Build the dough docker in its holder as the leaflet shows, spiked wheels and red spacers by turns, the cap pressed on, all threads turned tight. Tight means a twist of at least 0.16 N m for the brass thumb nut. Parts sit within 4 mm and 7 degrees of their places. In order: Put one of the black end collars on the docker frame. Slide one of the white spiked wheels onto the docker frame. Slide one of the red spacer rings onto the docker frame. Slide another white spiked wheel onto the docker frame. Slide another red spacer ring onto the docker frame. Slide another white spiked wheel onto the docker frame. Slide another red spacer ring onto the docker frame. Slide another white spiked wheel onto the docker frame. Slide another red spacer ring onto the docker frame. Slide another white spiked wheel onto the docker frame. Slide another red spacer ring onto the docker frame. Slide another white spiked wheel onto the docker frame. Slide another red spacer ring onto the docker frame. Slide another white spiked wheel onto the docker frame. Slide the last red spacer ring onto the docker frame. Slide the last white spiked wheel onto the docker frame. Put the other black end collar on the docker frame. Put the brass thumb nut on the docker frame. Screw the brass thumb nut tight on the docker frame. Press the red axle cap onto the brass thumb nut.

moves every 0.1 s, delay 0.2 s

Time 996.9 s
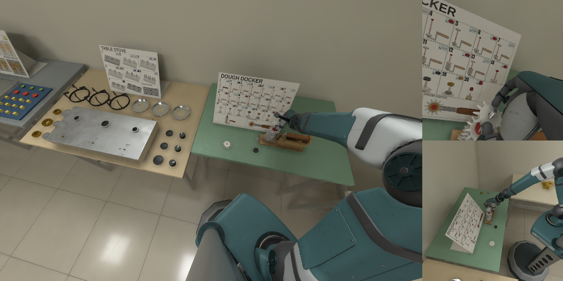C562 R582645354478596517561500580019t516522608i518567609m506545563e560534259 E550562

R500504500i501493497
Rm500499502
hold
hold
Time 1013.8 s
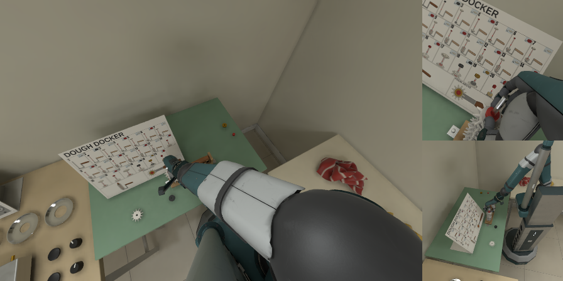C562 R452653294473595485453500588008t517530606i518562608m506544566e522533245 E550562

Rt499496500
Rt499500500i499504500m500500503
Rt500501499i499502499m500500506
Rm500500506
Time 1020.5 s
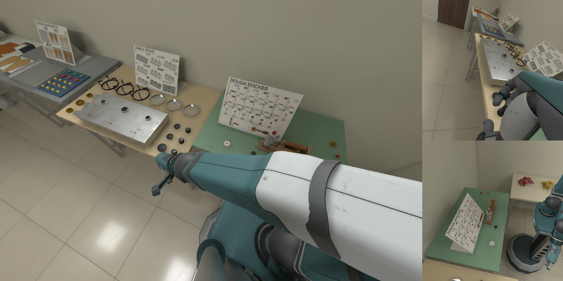C557 R448630294477595481437500578016t517525606i517569608m506544574e542527249 E523557

E403480
E441488
hold
hold
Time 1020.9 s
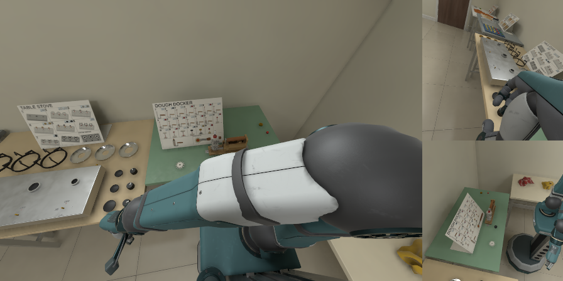C551 R425632258490595472406500535016t517525606i517569608m506544574e529529268 E492550

hold
hold
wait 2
R502505510500502500500t499494501i499506500
R505511521500505500500t498488506i498513506
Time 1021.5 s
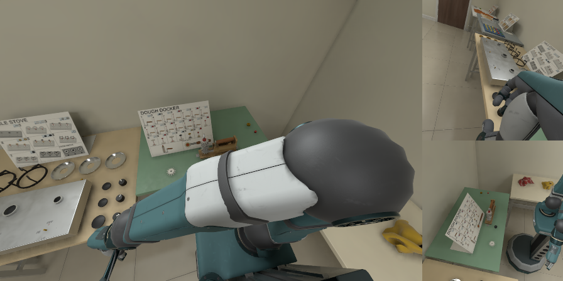C550 R424632255491595471405500531016t517525606i517569608m506544574e527529269 E490550

R508520536500509500500t498488506
R511525547500512500500
R512528554500514500500
R512529556500515500500i500501500
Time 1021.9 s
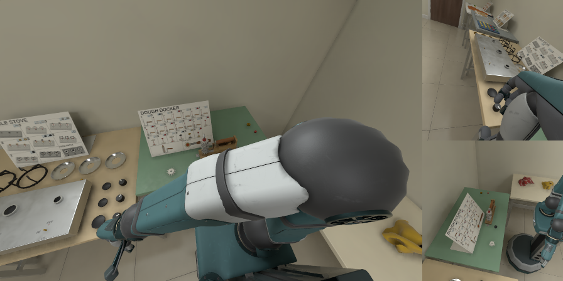C550 R425636263489595472407500537032t516515611i515580613m506544574e526529270 E490550

R512530557500515500500t500499500
R513530558501515500500
R513529559501515500500
R514530559501515500500
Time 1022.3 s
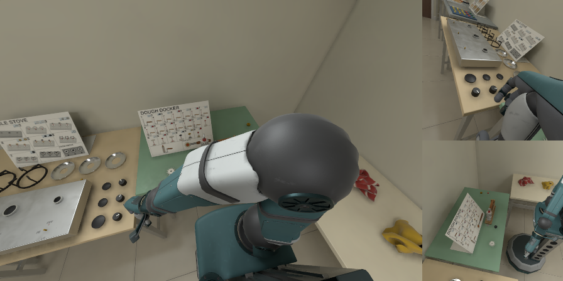C550 R430649286483595475418500558036t515511612i515582613m506544574e516531274 E490550

R514530558501515500500
R514530559501515500500
R514529559500515500500
R514529558501515500500
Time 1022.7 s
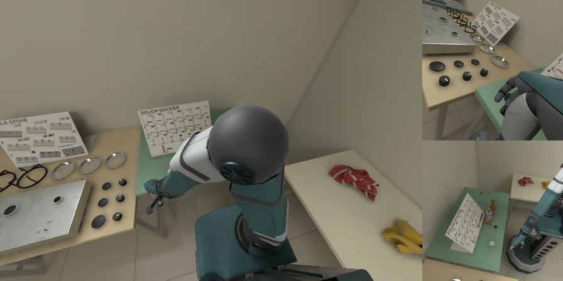C550 R435662309478595479432500573037t515511612i515582613m506544574e505536285 E490550

R515530558501514500500
R515530558501513500500
R514529557501512500500
R514527553501511500500
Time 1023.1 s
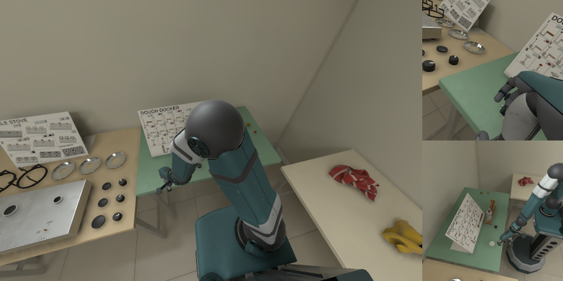C550 R440674331474595484448501585037t515511612i515582613m506544574e497544299 E490550

R512521543501509500500
R509514531501506500500
R506507517
hold
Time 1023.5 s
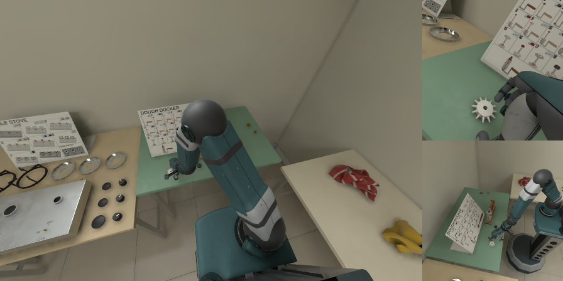C550 R444684350472595488460500592037t515511612i515582613m506544574e494552311 E490550

R501500503500501500500
hold
hold
R492503500500498500500
